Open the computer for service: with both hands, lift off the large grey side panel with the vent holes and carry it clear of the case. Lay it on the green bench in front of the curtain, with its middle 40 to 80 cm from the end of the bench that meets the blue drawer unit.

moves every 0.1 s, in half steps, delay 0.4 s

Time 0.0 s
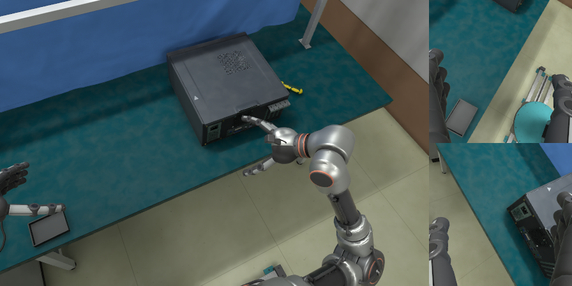C561 R533680345430563533505459591126t500425645i523574647m500574647r477574647e604704274 L404673308551566555579489440126t500576645i523426647m500426647r477426647e329685229

hold
B500497499
B500489497
B500478495
B500468492
B500458489
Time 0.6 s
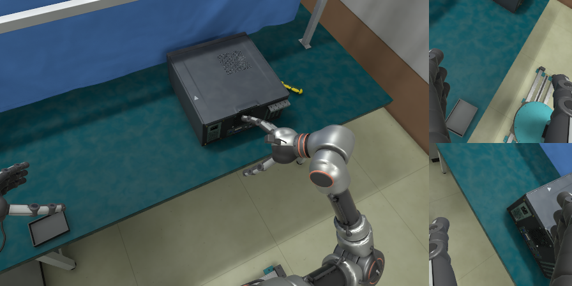C561 R533680345430563533505459591126t500425645i523574647m500574647r477574647e604704274 L404673308551566555579489440126t500576645i523426647m500426647r477426647e329685229

B501450487
B502444486
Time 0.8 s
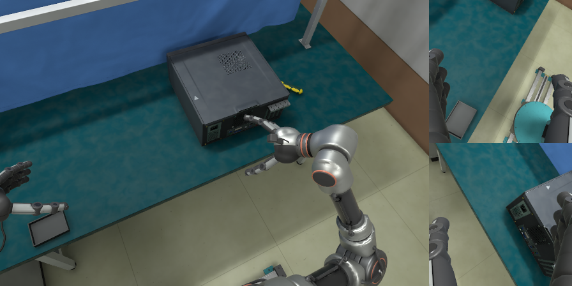C561 R536679346430563533506458591126t500425645i523574647m500574647r477574647e606704274 L407673309551566555579489440126t500576645i523426647m500426647r477426647e330685230

B502440485
B502436484
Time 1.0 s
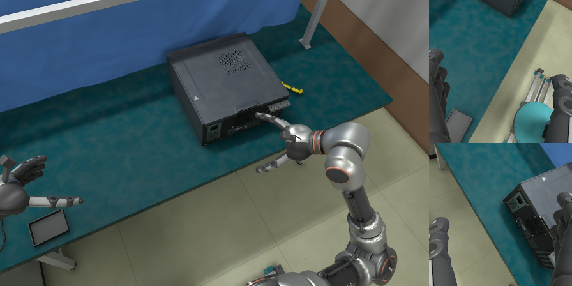C561 R546680349431563534507459591126t500425645i523574647m500574647r477574647e613704276 L416673314552566554578489439126t500576645i523426647m500426647r477426647e337685235

B504435484
B505436484
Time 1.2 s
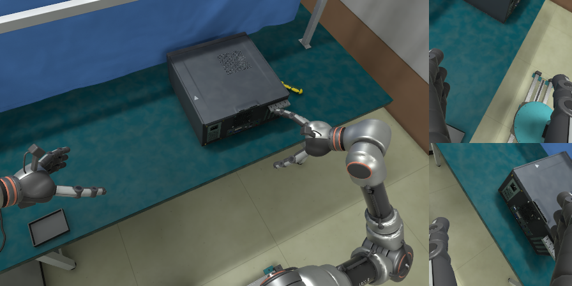C561 R560680353431563536509459591126t500425645i523574647m500574647r477574647e625704278 L429673321553566553577489437126t500576645i523426647m500426647r477426647e347685243

B505439484
B506444485
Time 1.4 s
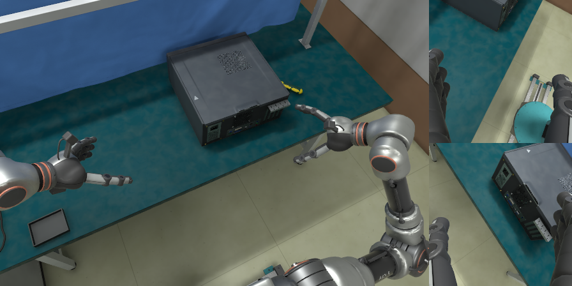C561 R576680357432563537511459590126t500425645i523574647m500574647r477574647e638704281 L444673328554566552575489435126t500576645i523426647m500426647r477426647e360685252

B505450487
B505457489
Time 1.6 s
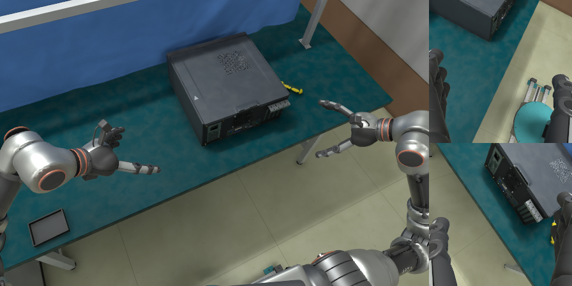C561 R593680362433563539514459590126t500425645i523574647m500574647r477574647e653704284 L461673336556566550574489433126t500576645i523426647m500426647r477426647e375685262

B505465491
B503475494
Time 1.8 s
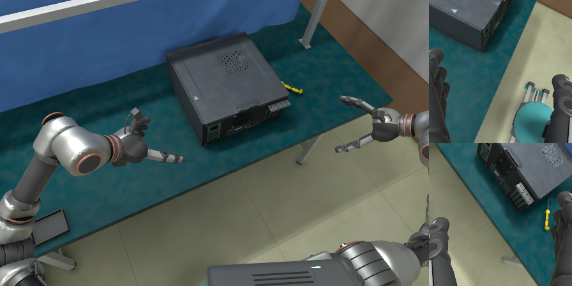C561 R609680367434563541516459590126t500425645i523574647m500574647r477574647e667704287 L476673344557566549572489431126t500576645i523426647m500426647r477426647e388685272

B502485496
hold
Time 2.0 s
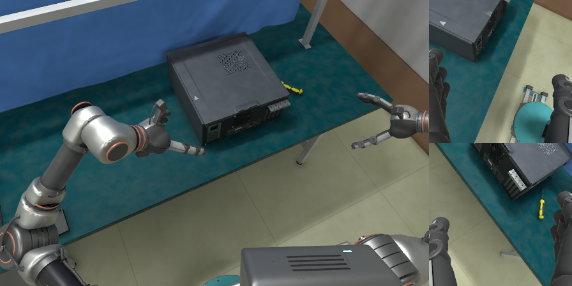C561 R621680370435563542518459589126t500425645i523574647m500574647r477574647e679704289 L488673350558566548571489430126t500576645i523426647m500426647r477426647e400685280

hold
R488506512499506506500t500501500i500499500m500499500r500499500 L491504507497496495500t500499500i500501500m500501500r500501500 B500500500
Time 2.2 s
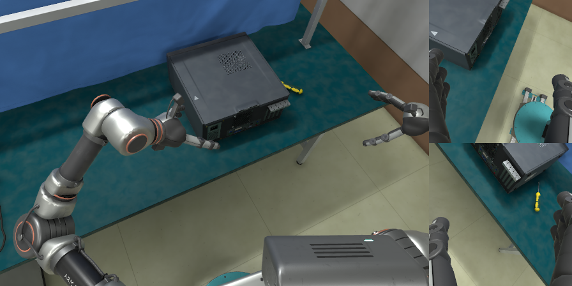C561 R630680372435563543519459589126t500425645i523574647m500574647r477574647e687704290 L497673354558566547570489429126t500576645i523426647m500426647r477426647e408685286

R484518528498512516500t500506500i500494500m500494500r500494500 L487506518491494493500t500493500i500507500m500507500r500507500
R480530540495516524500t500512500i500488500m500488500r500488500 L486508528487492490500t500488500i500512500m500512500r500512500
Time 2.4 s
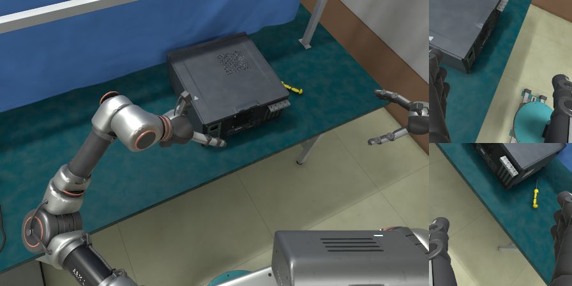C561 R633680373435563543519459589126t500425645i523574647m500574647r477574647e691704291 L500673355558566547569489429126t500576645i523426647m500426647r477426647e412685289

R471534547492518527500t500511500i500489500m500489500r500489500 L483512532486488488500t500489500i500511500m500511500r500511500
R463532545492520527500t500509499i500490499m500490499r500490499 L477514533484486488500t500491500i500511500m500511500r500511500
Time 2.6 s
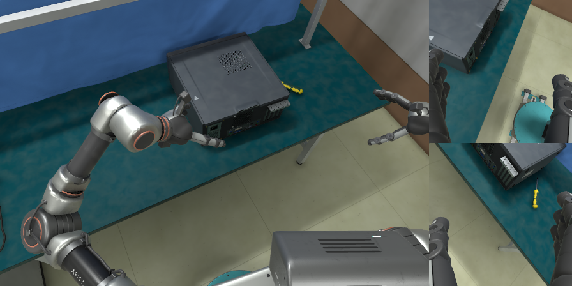C561 R632680373435563544520459589126t500425645i523574647m500574647r477574647e691704291 L498673355559566547570488429126t500576645i523426647m500426647r477426647e412685289

R462532543490522527500t500507499i500489499m500489499r500489499 L475514533484488488500t500493500i500511500m500511500r500511500
R460532543488522527500t500506500i500489500m500489500r500489500 L479514531486488488500t500494500i500511500m500511500r500511500
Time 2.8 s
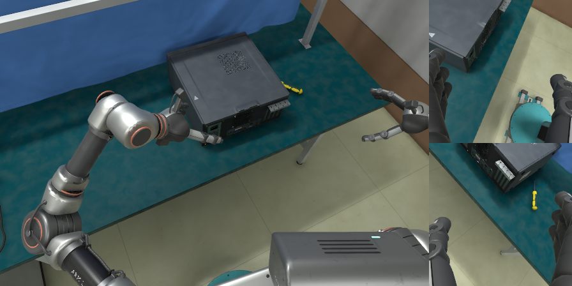C561 R630681375434560545525461588126t500427645i523571647m500571647r477571647e691706291 L497673357559566546571485431126t500573645i523429647m500429647r477429647e412686289

R460532541486520528500t500506500i500488500m500488500r500488500 L481514532486488488500t500494500i500511500m500511500r500511500
R456530538486520526500t500507500i500487500m500487500r500487500 L479514533484488488500t500493500i500511500m500511500r500511500
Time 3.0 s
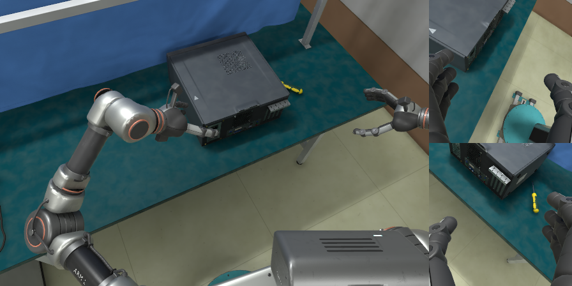C561 R626686382431553549537469587107t500436646i523561647m500561647r477561647e690708291 L495675361561566545573475437108t500564645i523439647m500439647r477439647e413687289

R453530536484520526500t500508500i500488500m500488500r500488500 L479516533484486488500t500492499i500511500m500511500r500511500
R449528531483520524500t500509500i500495500m500495500r500495500 L481518532486486486500t500491499i500511500m500511500r500511500
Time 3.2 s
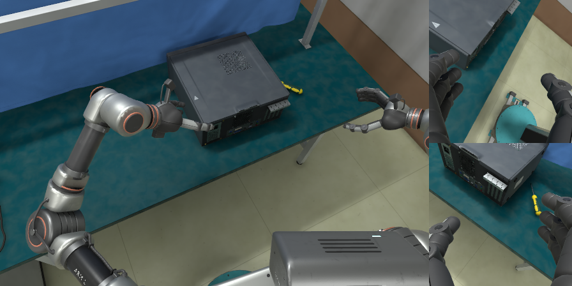C561 R622689387430548552547477585097t500440645i523554646m500554646r477554646e689710291 L492677365562566543575468442097t500560646i523446647m500446647r477446647e413688289

R448526529481518524500t500510499i500495500m500495500r500495500 L482518530486488486500t500490500i500512500m500512500r500512500
R446524525479518523500t500511499i500497500m500497500r500497500 L482518530486488488500t500490500i500512500m500512500r500512500
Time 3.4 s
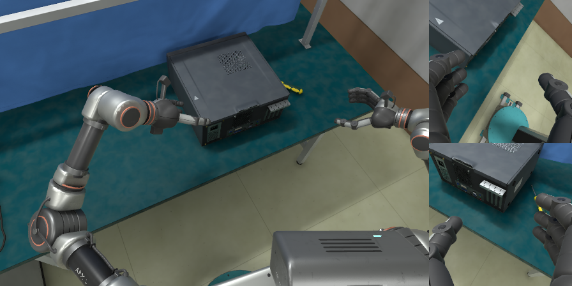C561 R617693392429544555556487582087t500443645i523547647m500547647r477547647e688712292 L490678369563565542575461447087t500557646i523452647m500452647r477452647e414689290

R444524523477518521500t500510500 L483518532486486488500t500490500i500512500m500512500r500512500
R443522518475518519500t500506500i500495500m500495500r500495500 L483518532484486488500t500490500i500506500m500506500r500506500
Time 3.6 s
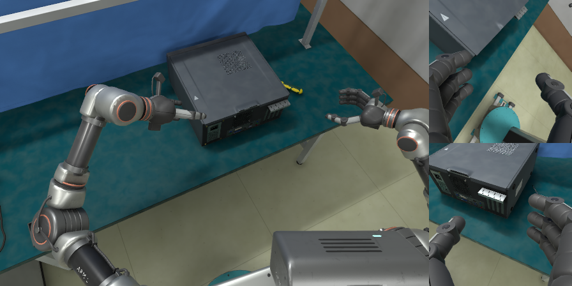C561 R612696396429541557562498578076t500447645i523540647m500540647r477540647e686713294 L488680372564565541576454454076t500553645i523459647m500459647r477459647e415689290

R443520516473518517500t500501500i500499500m500499500r500499500 L484518530484488488500t500489500i500506500m500506500r500506500
R442520512474518515500t500503500i500499500m500499500r500499500 L486518530486488488500t500488500
